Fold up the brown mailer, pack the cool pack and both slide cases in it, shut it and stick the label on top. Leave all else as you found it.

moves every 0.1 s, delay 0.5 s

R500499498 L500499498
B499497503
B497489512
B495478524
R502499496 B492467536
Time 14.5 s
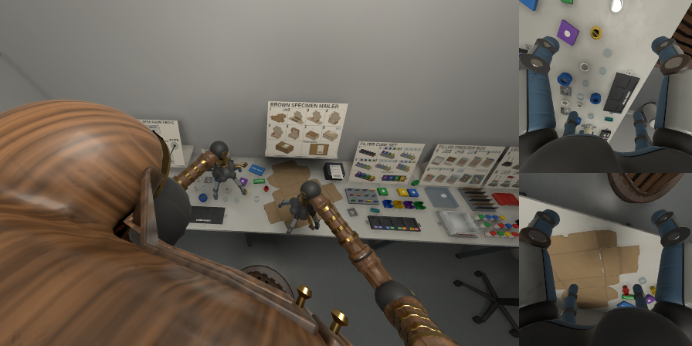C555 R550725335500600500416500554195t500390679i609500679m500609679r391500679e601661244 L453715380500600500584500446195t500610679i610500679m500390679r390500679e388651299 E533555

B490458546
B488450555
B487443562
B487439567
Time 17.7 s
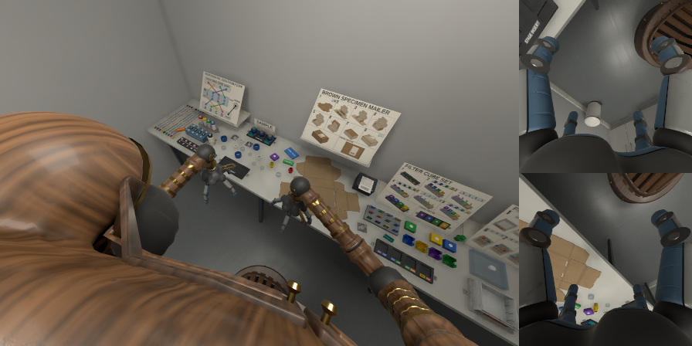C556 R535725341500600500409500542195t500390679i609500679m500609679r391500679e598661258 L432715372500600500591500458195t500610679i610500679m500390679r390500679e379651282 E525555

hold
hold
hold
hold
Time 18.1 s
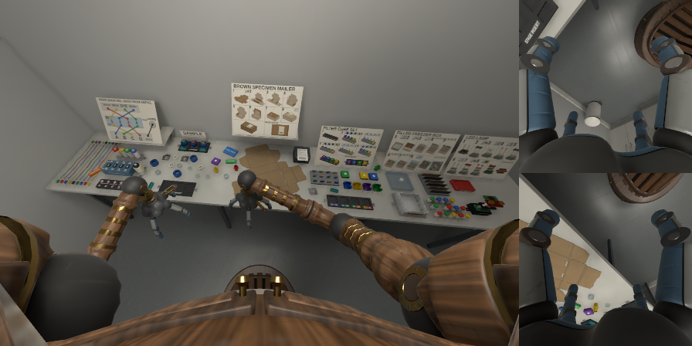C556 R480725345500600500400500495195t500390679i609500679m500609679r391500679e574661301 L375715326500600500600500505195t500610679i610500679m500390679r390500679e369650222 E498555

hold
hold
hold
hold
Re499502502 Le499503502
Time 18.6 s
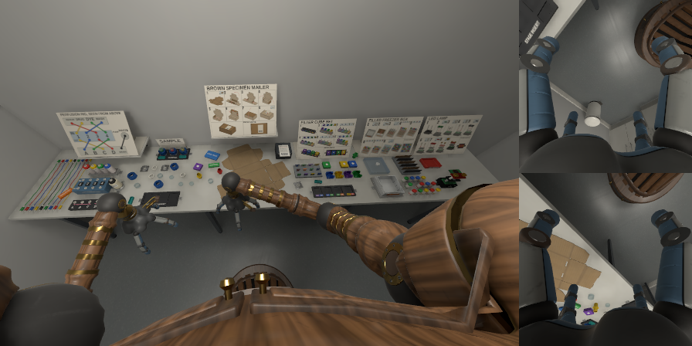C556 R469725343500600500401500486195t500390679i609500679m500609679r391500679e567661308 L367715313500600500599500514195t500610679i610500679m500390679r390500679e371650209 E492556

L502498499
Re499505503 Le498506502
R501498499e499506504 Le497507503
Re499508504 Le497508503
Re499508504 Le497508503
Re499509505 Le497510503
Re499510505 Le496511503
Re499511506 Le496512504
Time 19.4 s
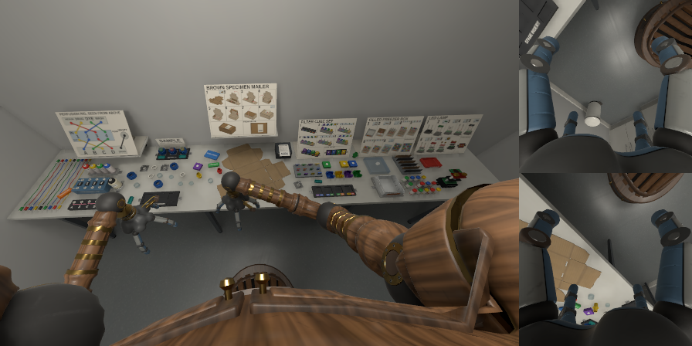C556 R469723343500600500401500486195t500390679i609500679m500609679r391500679e567660308 L367713313500600500599500514195t500610679i610500679m500390679r390500679e370650209 E492556

Re498512506 Le496513504
Re498513506 Le495514505
Re498513507 Le495515505
Re498514508 Le494515505
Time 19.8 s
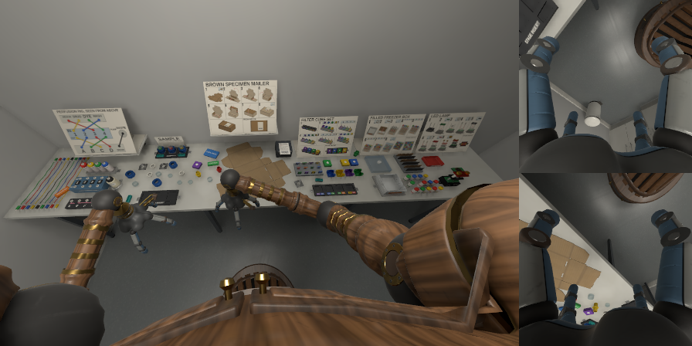C556 R469718343500600500401500486195t500390679i609500679m500609679r391500679e567660310 L367708313500600500599500514195t500610679i610500679m500390679r390500679e369649210 E492556

Re497515508 L501498499e494516506
Re497515508 Le494517506
Re497515508 Le494516507
Re497515508 Le493516507
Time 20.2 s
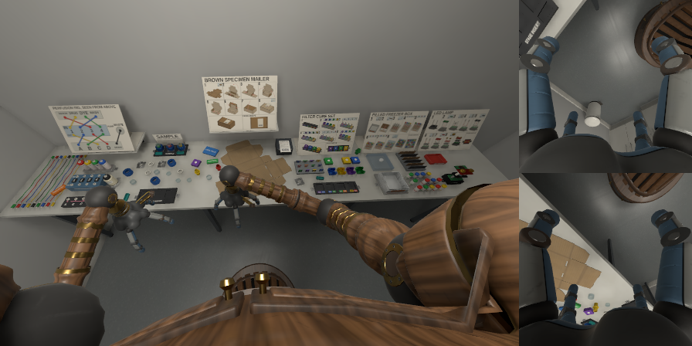C556 R469712343500600500401500486195t500390679i609500679m500609679r391500679e567658312 L367701313500600500599500514195t500610679i610500679m500390679r390500679e368648210 E492556

Re496515509 Le493516507
Re496515509 Le493516508
Re496514509 Le493516508
Re496513510 Le492515508
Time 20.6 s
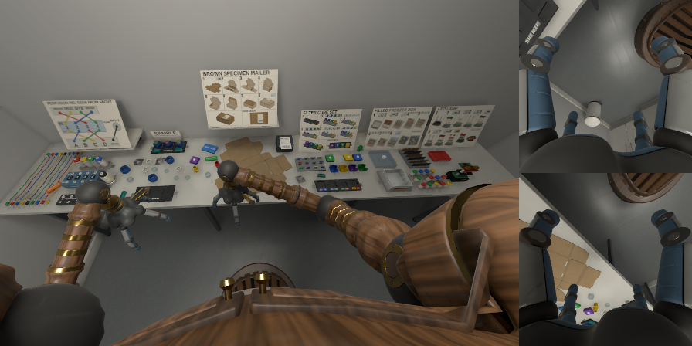C556 R469703343500600500401500486195t500390679i609500679m500609679r391500679e566657314 L367693313500600500599500514195t500610679i610500679m500390679r390500679e366647212 E492556

Re498511513 Le490512507
Re500506518 Le485507506
R502499500e502502522 Le482503505
Re502501522 Le482502505
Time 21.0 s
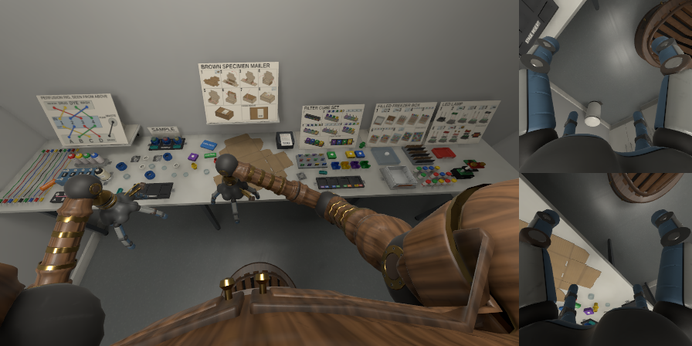C556 R469694343500600500401500486195t500390679i609500679m500609679r391500679e565655317 L366684313500600500599500514195t500610679i610500679m500390679r390500679e363645214 E492556

Re501501521 Le483502505
Re501501519 Le484502505
Re500502517 Le485502505
Re500502517 Le486502505
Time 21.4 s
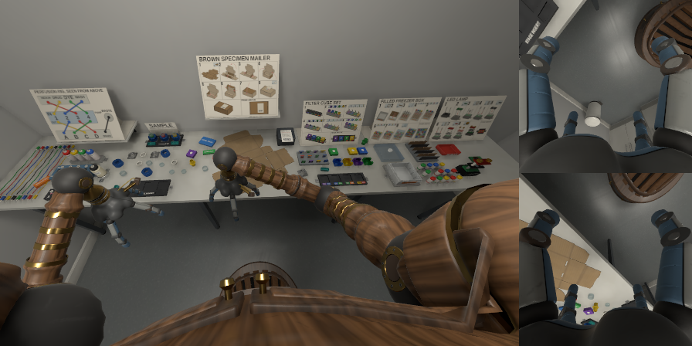C556 R469685343500600500401500486195t500390679i609500679m500609679r391500679e565650323 L367675313500600500599500514195t500610679i610500679m500390679r390500679e358641216 E492556

Re499501517 Le486503505
Re499502516 L501500499e487503506
Re499502515 Le487503506
Re498502514 Le488503506
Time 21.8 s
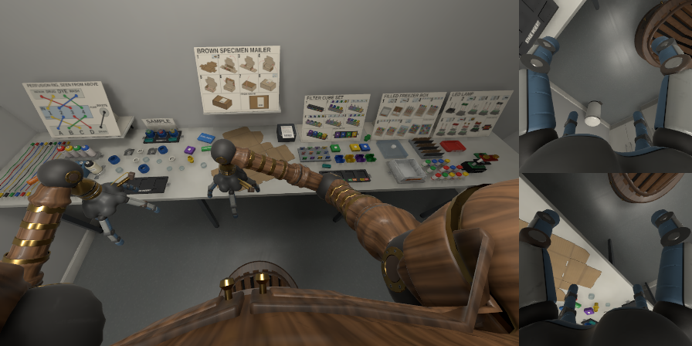C556 R469676343500600500401500486195t500390679i609500679m500609679r391500679e566642331 L366666313500600500599500514195t500610679i610500679m500390679r390500679e351633217 E492556

Re498503513 Le489503506
Re498503512 Le489503506
R501500499e497503512 Le490504506
Re498503510 Le492504506
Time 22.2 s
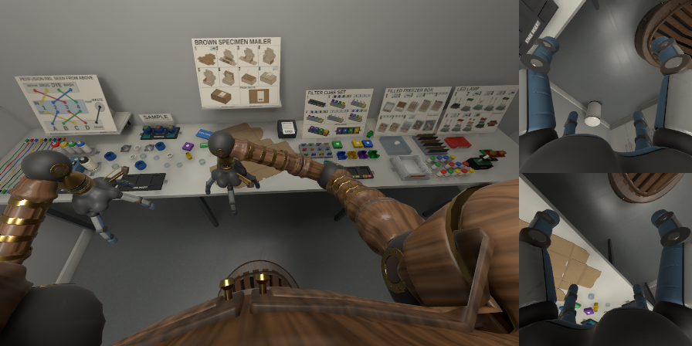C556 R469667343500600500401500486195t500390679i609500679m500609679r391500679e566635338 L367657313500600500599500514195t500610679i610500679m500390679r390500679e345626219 E492556

Re498502508 Le493502505
Re498501507 Le494501504
Re499501506 Le495502504
Re499501506 Le496502504
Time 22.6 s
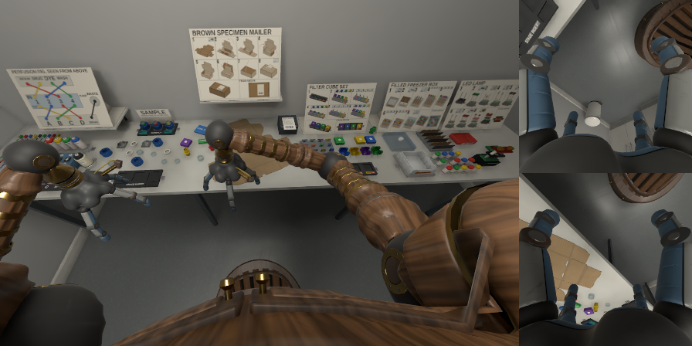C556 R469658343500600500401500486195t500390679i609500679m500609679r391500679e566627344 L367648313500600500599500514195t500610679i610500679m500390679r390500679e340618221 E492556

R501500499e499501505 Le496501503
Re499501504 L501500499
hold
hold
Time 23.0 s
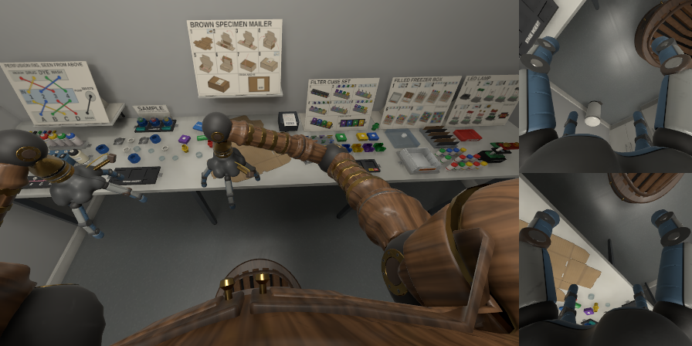C556 R469652343500600500401500486195t500390679i609500679m500609679r391500679e565621348 L367641313500600500599500514195t500610679i610500679m500390679r390500679e337612222 E492556

Re499501501 Le499500502
hold
hold
hold
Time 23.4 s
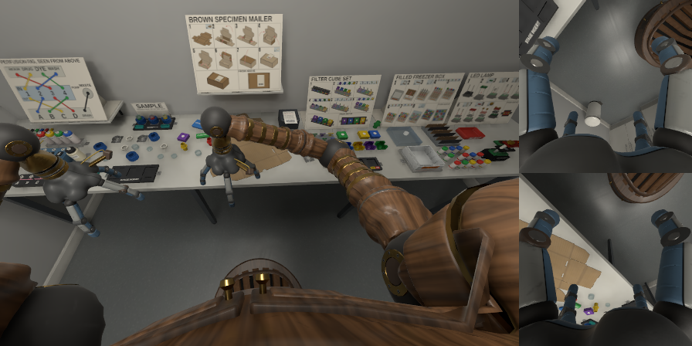C556 R469648343500600500401500486195t500390679i609500679m500609679r391500679e565617350 L367637313500600500599500514195t500610679i610500679m500390679r390500679e336609223 E492556

hold
R511501516501503503500t500505500i495500500m500495500r505500500e523482507 Lt500495500i495500500m500505500r505500500
R520502534503506506500t500508500i493500500m500493500r507500500e546464511 Lt500492500i492500500m500508500r508500500
R526502543503508507500t500511500i489500500m500489500r511500500e553457509 Lt500489500i488500500m500512500r512500500
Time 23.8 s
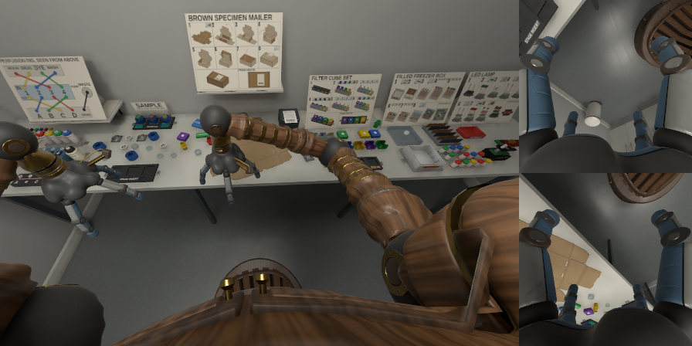C556 R469647343500600500401500486195t500390679i609500679m500609679r391500679e565617350 L367636313500600500599500514195t500610679i610500679m500390679r390500679e335608223 E492556

R526502542502508507500t500505501i492500502m500492502r508500502e548458505 Lt500491500i489500500m500511500r511500500
R525501541503507507500t500497500i500500499m500500499r500500499e542476497 Lt500493500i489500500m500511500r511500500
R524501540503507507500t500501499i497500499m500497499r503500499e535497490 Lt500494500i489500500m500511500r511500500
R523502540503508507500t500508499i492500499m500492499r508500499e530507487 Lt500494500i489500500m500511500r511500500
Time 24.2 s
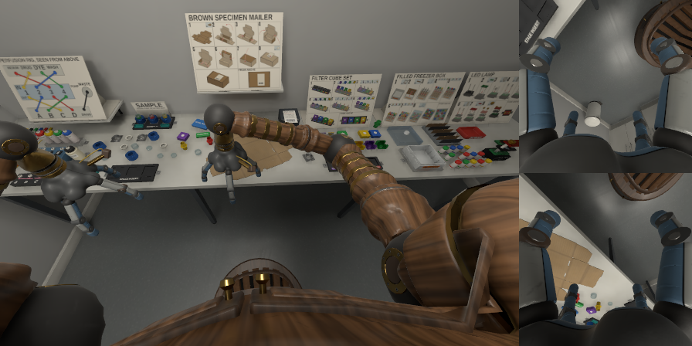C556 R472647348498600501401498489193t500394679i606500679m500606679r394500679e569614352 L367636313500600500599500514193t500606679i606500679m500394679r394500679e336608224 E492556

R524502540503508507500t500511500i489500500m500489500r511500500e526508486 Lt500494500i489500500m500511500r511500500
R524502540503508506500t500511500i488500500m500488500r512500500e524509486 Lt500493500i489500500m500511500r511500500
R524502540503507506500t500508500i488500500m500488500r512500500e521508487 Lt500492500i489500500m500511500r511500500
R524503540504507507500t500506500i489500500m500489500r511500500e520508487 Lt500491500i489500500m500511500r511500500
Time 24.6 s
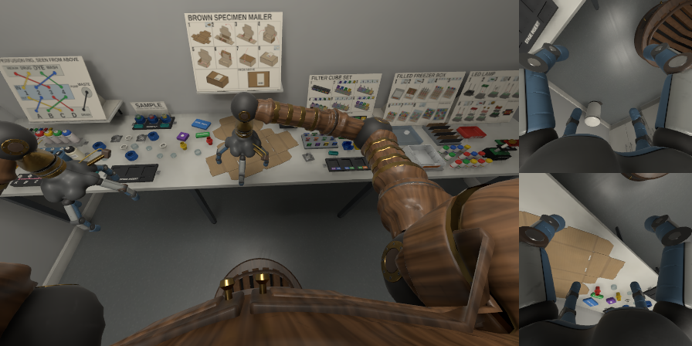C556 R481648366488599506401488499181t500398680i599500680m500599680r401500680e589598353 L366636313500600500599500514167t500595679i592500679m500408679r408500679e335608223 E492556

R524502540504508507500t500505500i494500500m500494500r505500500 Lt500491500i494500500m500506500r506500500
R523502539504508506500t500507500i495500500m500495500r505500500 Lt500491500i492500500m500508500r508500500
R523502540504508506500t500508500i493500500m500493500r507500500 Lt500491500i493500500m500507500r507500500
R523502540504508507500t500509500i489500500m500489500r511500500 Lt500491500i489500500m500511500r511500500
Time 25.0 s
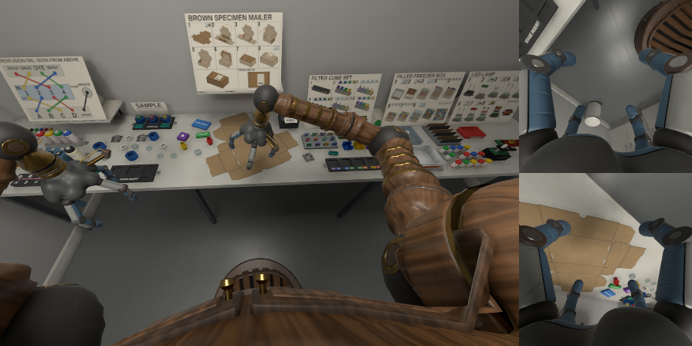C556 R490649385480597511403478510155t500412679i586500679m500586679r414500679e601601347 L366636313500600500599500514145t500586679i578500679m500422679r422500679e335608223 E492556

R524502540503508507500t500509500i488500500m500488500r512500500e508506492 Lt500489500i488500500m500512500r512500500
R524502540503507506500t500509500i490500500m500490500r511500500e506504494 Lt500488500i488500500m500512500r512500500
R523502540504507506500t500511500i495500500m500495500r505500500e504505495 Lt500488500i488500500m500512500r512500500
R523503539504508507500t500511500i495500500m500495500r505500500 Lt500487500i494500500m500506500r506500500
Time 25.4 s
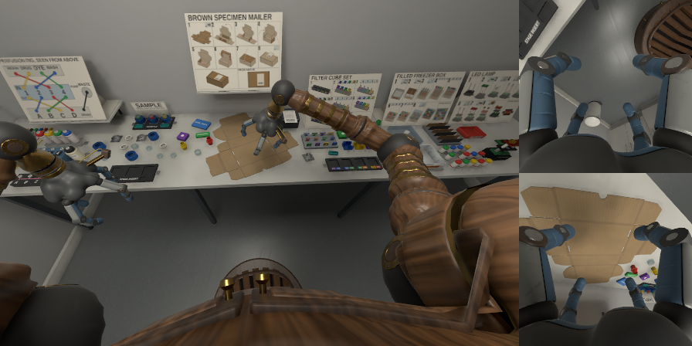C556 R500650403472594519407469520138t500420679i577500679m500577679r423500679e609605342 L366636313500600500599500514123t500575679i568500679m500432679r432500679e335608223 E492556

R521502536504508506500t500506499i488500498m500488498r512500498 Lt500489500i495500500m500505500r505500500
R513501522t500514497i473500494m500473494r527500494 Lt500492498i488500497m500512497r512500497
R505500507t500503500i497500500m500497500r503500500 Lt500498500i498500500m500502500r502500500
R500499499501500501500t500498501i509500502m500509502r491500502 Lt500499500
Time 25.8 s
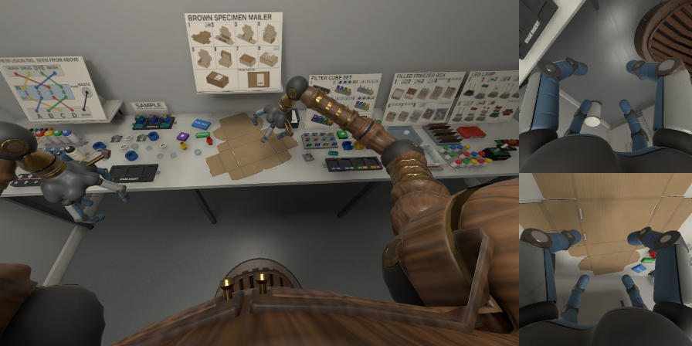C556 R509651421466590525413459528113t500431679i564500679m500564679r436500679e613607338 L366636313500600500599500514096t500561679i555500679m500445679r445500679e335608223 E492556

Ri514500503m500514503r486500503 Li504500501m500496501r496500501
hold
hold
hold
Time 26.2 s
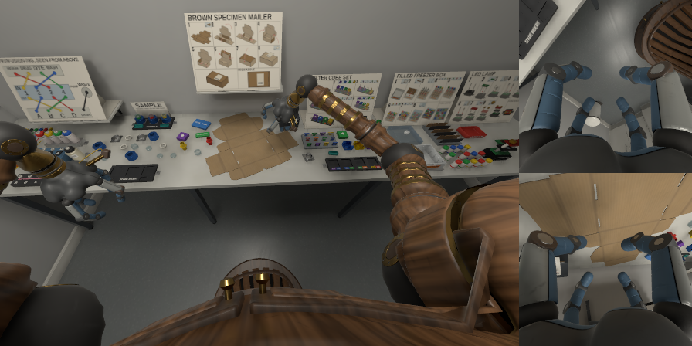C556 R516652434462587531419452534081t500445677i546500676m500546676r454500676e613610337 L366636313500600500599500514072t500547678i544500678m500456678r456500678e335608223 E492556

R501499499 L502499499
R501498498
hold
hold
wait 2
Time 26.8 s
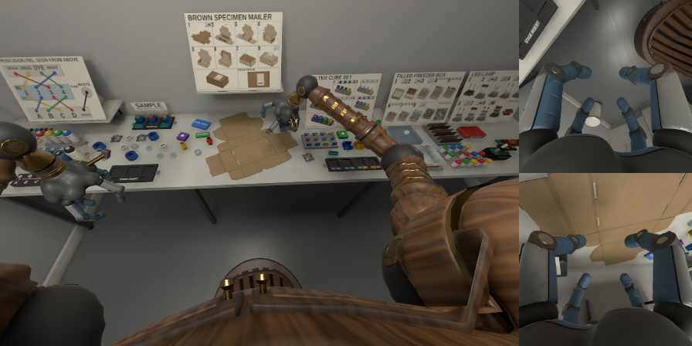C556 R516652434461586532419452533099t500440679i559500679m500559679r441500679e614610336 L366636313500600500599500514075t500547679i548500679m500452679r452500679e335608223 E492556

L501501498501500500500
L499505498502499500500
L497510498503499501500
L496515497505499501500
L495518496506498502500
L495520496507498502500
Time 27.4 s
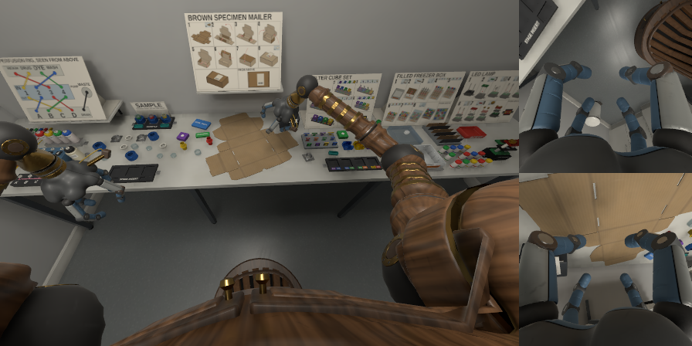C556 R516652434461587532419452533099t500440679i559500679m500559679r441500679e614610336 L366636313500600500599500514075t500547679i548500679m500452679r452500679e335608223 E492556

L494521497508498503500
L494521497509498503500
L495520498510499504500
L495518498510499505500e524524475
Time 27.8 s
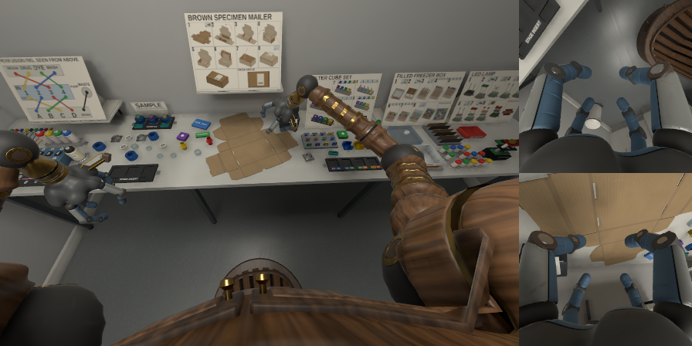C556 R516652434461587532419452533099t500440679i559500679m500559679r441500679e614610336 L365641313500600504599500516075t500547679i548500679m500452679r452500679e337612218 E492556

L495515499511498505500e527525476
L495512500511498505500e528524478
L496509501510499506500e527523481
L497506501510499507500e527521484
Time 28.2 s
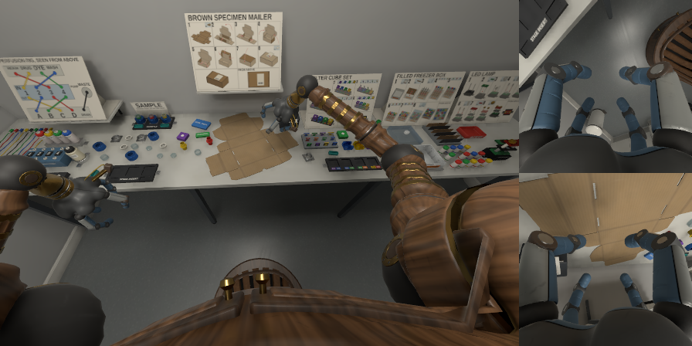C556 R516652434461587532419452533099t500440679i559500679m500559679r441500679e614610336 L362650312496599516598501519075t500547679i548500679m500452679r452500679e344620207 E492556

L497503502509499507500e525519486
L497500502508499506500e522516490
L497499501507499505500e519514493
R501500499 L498498501506500504500
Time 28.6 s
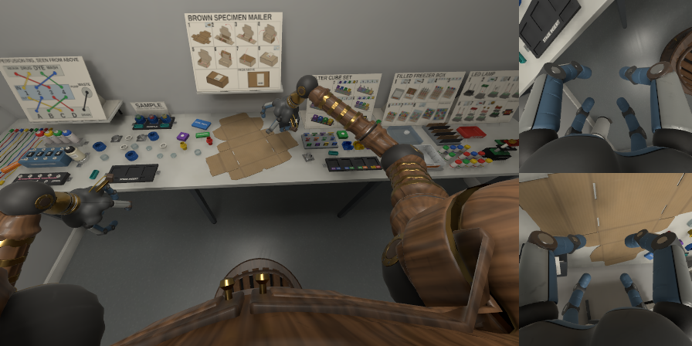C556 R516652434461586532419452533099t500440679i559500679m500559679r441500679e614610336 L359657313488594531598505522075t500547679i548500679m500452679r452500679e356631195 E492556

L499498501504500503500e511508497
L499498500502500502500
hold
hold
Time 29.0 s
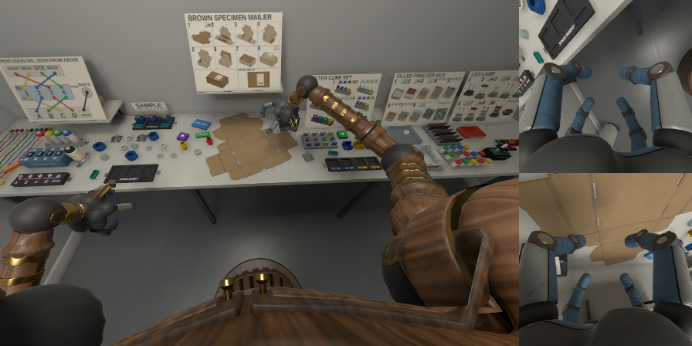C556 R516652434461586532419452533099t500440679i559500679m500559679r441500679e613610337 L356659315479588543596511524075t500547679i548500679m500452679r452500679e367639189 E492556

hold
hold
L502499500
L508496507502505500500
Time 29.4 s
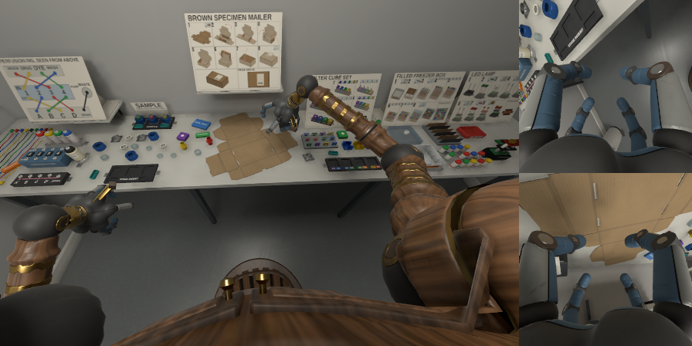C556 R516652434461586532419452533099t500440679i559500679m500559679r441500679e613610337 L355658316475584548596514525075t500547679i548500679m500452679r452500679e372642187 E492556

L519490519504514500500
L531483531507522500500
L541476538510527501500
L544473537511528501500
L540474529511524500500
L528481518509517500500
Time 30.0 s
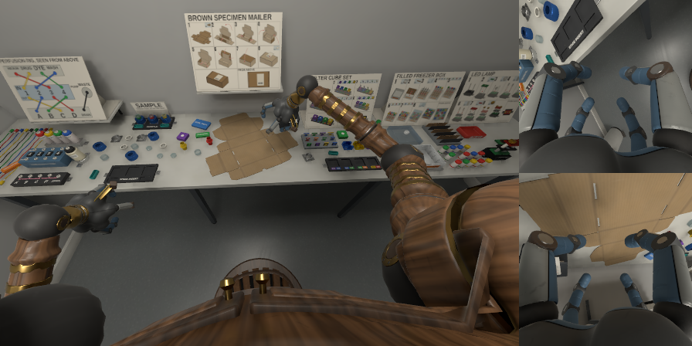C556 R516652434461586532419452533099t500440679i559500679m500559679r441500679e613610337 L357658317476583550596514522075t500547679i548500679m500452679r452500679e372642187 E492556

L514490507505508500500
L505496501
hold
hold
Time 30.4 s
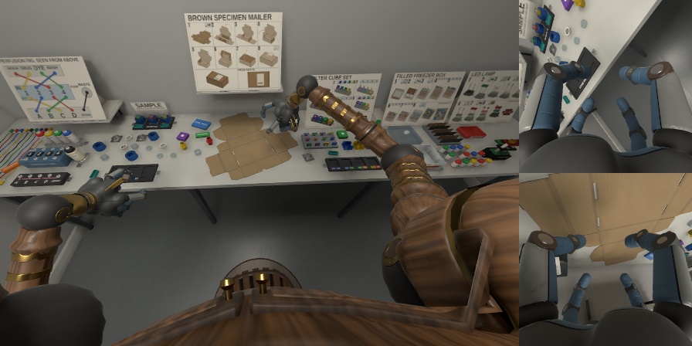C556 R516652434461587532419452533099t500440679i559500679m500559679r441500679e613610336 L373649333496577564598515488075t500547679i548500679m500452679r452500679e366641194 E492556

hold
Le506507504
Le515518509
Le522525514
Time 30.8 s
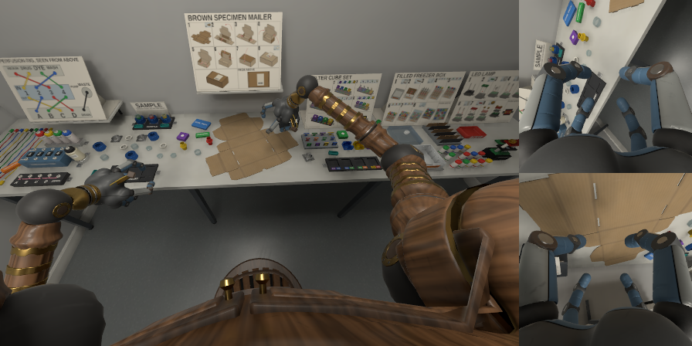C556 R516652434461586532419452533099t500440679i559500679m500559679r441500679e613610336 L381643338506571570595517474075t500547679i548500679m500452679r452500679e364641197 E492556

Le524527517
Le524525518
Le525524519
Le525523520
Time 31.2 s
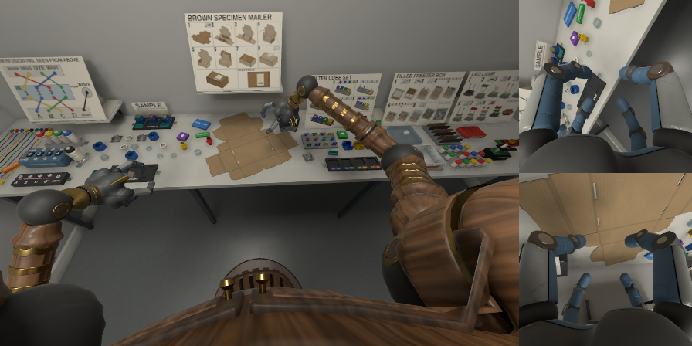C556 R516652434461586532419452533099t500440679i559500679m500559679r441500679e613611336 L381644338507571570595516474075t500547679i548500679m500452679r452500679e366642197 E492556

L500500499500500500500e525521521
Le524519522
Le524517522
Le524516523
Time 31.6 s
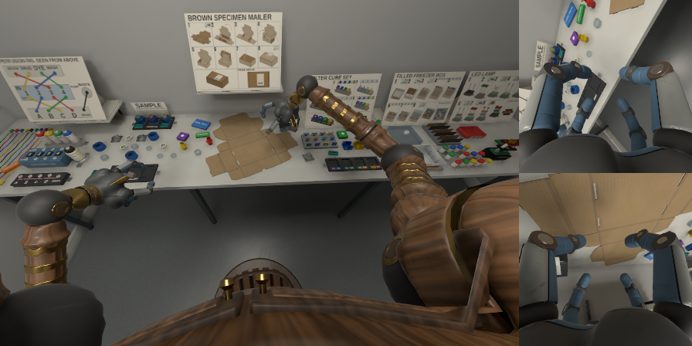C556 R516652434461587532419452533099t500440679i559500679m500559679r441500679e613610336 L381644338507571570595516474075t500547679i548500679m500452679r452500679e376653203 E492556

Le524514523
Le523513523
Le522511523
Le520509522
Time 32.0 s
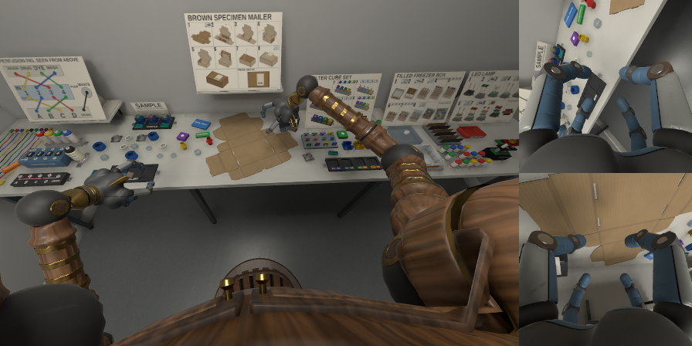C556 R516652434461586532419452533099t500440679i559500679m500559679r441500679e613610336 L381643338507571570595516474075t500547679i548500679m500452679r452500679e388662211 E492556

Le518507520
L500499499e516506518
Le514505516
Le513504515
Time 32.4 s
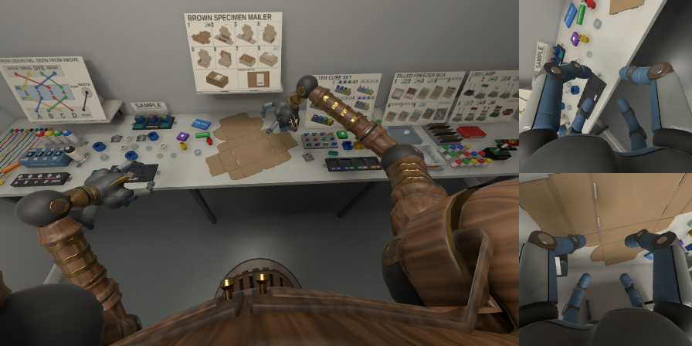C556 R516652434461586532419452533099t500440679i559500679m500559679r441500679e613610336 L381643338507571570595516474075t500547679i548500679m500452679r452500679e399669220 E492556

Le511503513
Le509502511
Le507501509
hold
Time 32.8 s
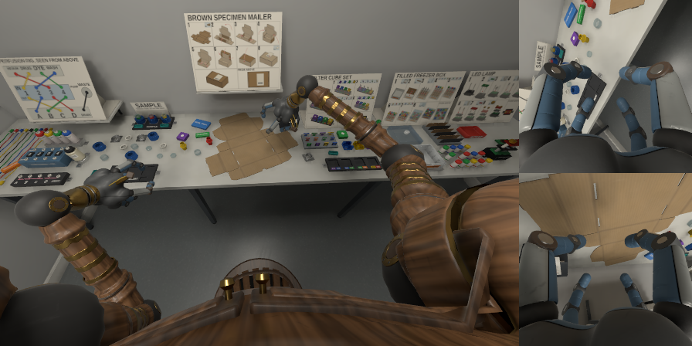C556 R516652434461586532419452533099t500440679i559500679m500559679r441500679e613610336 L381643338507571570595516474075t500547679i548500679m500452679r452500679e408673229 E492556

hold
hold
hold
L501500499
